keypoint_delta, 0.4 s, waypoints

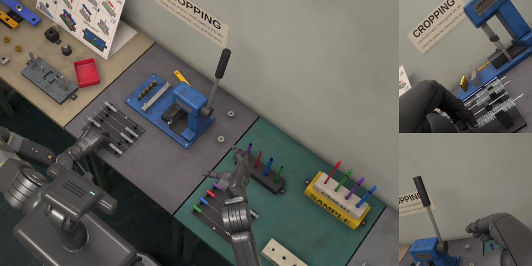R 129 1411 636, -53 55 65, 75 -5 66, 96, tips 15 -12 123, 21 106 124, 4 106 125, -13 107 122, -28 104 102. L -268 1772 872, 35 83 44, -52 56 -65, 0, tips 15 -39 125, 24 -53 126, 6 -54 125, -10 -40 66, -22 -39 60. Base. Camera 1799, 4 89 46, 100 -5 0

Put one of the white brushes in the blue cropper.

R500500500 L500496500t500496498i499504498m500500499r500500497l500500498
